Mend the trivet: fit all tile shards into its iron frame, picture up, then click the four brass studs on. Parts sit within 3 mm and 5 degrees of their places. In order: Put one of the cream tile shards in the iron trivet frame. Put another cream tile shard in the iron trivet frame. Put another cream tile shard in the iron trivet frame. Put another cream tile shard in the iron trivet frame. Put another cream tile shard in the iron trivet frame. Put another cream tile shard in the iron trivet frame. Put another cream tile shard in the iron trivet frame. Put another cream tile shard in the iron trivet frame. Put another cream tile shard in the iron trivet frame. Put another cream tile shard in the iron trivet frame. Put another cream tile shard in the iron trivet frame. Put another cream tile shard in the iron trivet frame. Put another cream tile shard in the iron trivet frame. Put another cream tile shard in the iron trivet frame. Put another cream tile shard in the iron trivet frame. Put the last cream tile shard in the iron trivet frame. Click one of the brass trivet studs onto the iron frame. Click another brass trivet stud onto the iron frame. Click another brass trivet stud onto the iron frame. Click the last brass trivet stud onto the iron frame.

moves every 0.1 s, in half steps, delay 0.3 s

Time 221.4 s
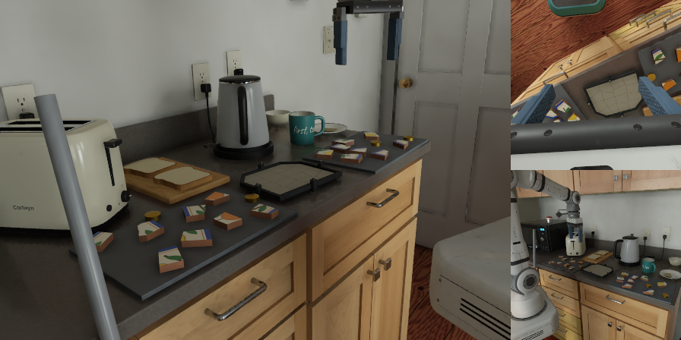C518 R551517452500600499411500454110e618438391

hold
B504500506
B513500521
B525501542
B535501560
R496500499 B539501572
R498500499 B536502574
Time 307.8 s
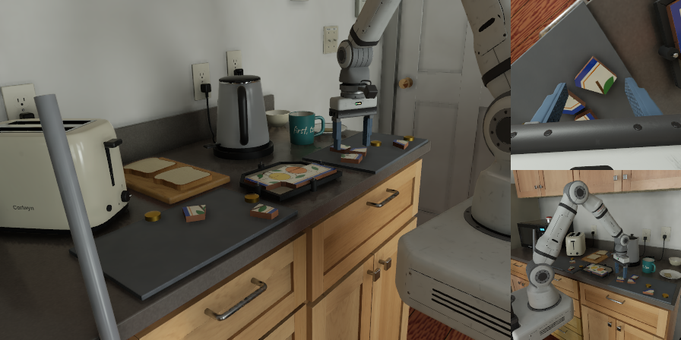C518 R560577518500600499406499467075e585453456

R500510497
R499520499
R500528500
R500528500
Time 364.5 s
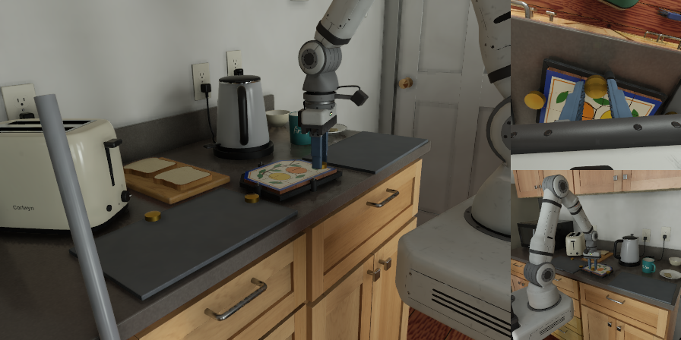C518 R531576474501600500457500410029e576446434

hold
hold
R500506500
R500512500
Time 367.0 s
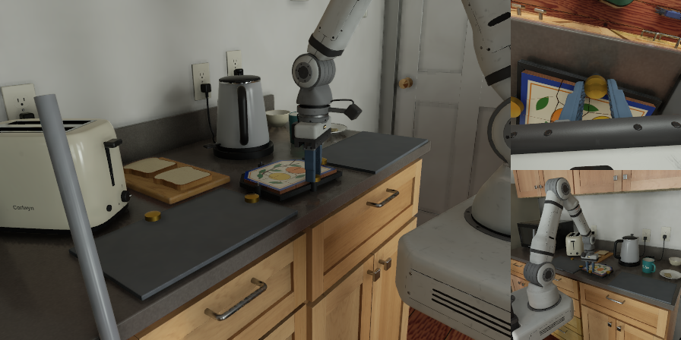C518 R529581473500600500457500410029e572448436

hold
hold
R500500500500500500510
R500500500500500500504
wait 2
R500498500
R500490500
R499478499
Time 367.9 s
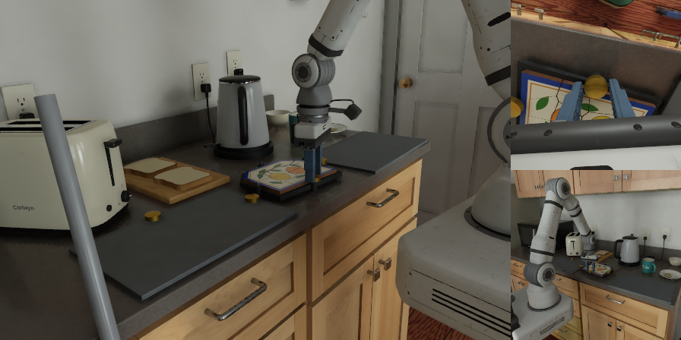C518 R529581473500600500457500410033e572448436

R491464495
R477456489500500500508
R450464477
R423480465500498500500
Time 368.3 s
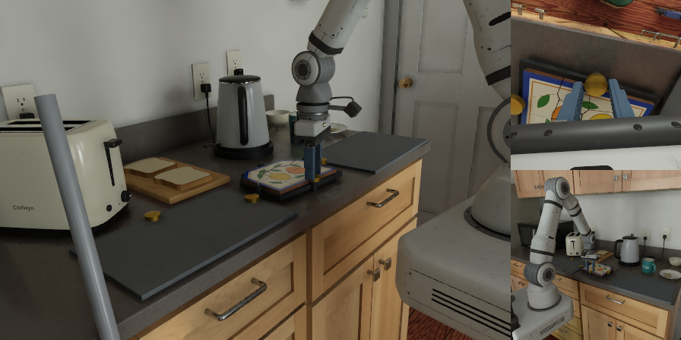C518 R529578473500600500457500410033e574446434

R400500454
R393514450500498500500
R399522453500498500500
R411522459
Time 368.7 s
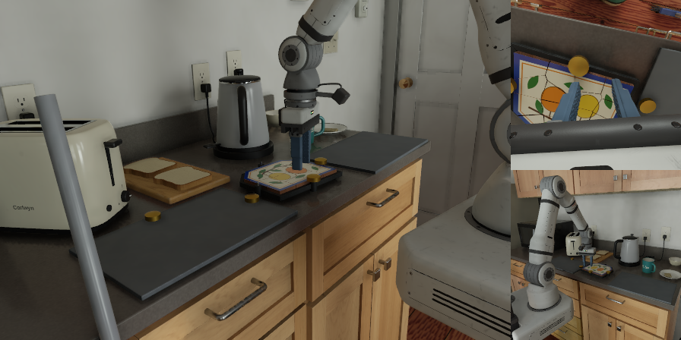C518 R517572468500600500457500409041e569447430

R439518472499498501500
R467510485
R489504495
hold
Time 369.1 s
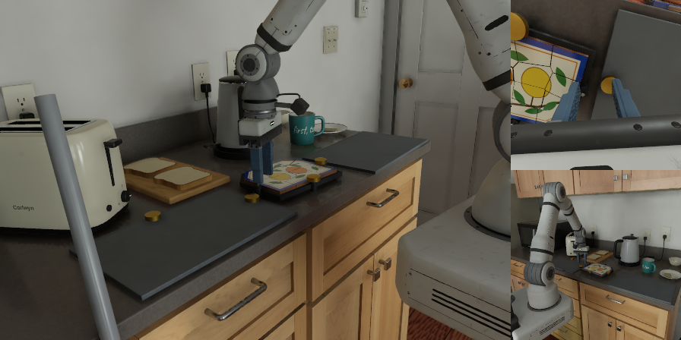C518 R498576459501600500458501409041e557453429

hold
hold
R500512500
R500526500
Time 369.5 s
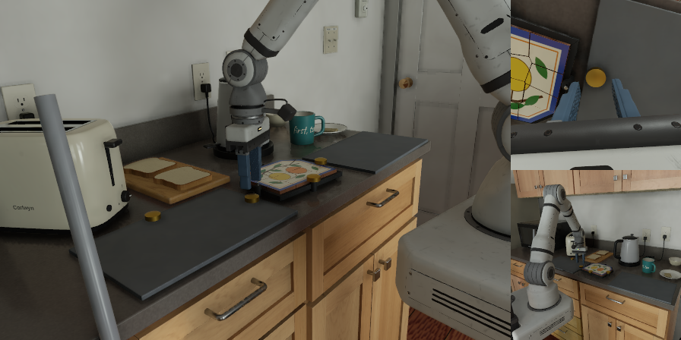C518 R495577457500600500459500409041e556453430

R500536500
R500534500
R500526500
R500514500
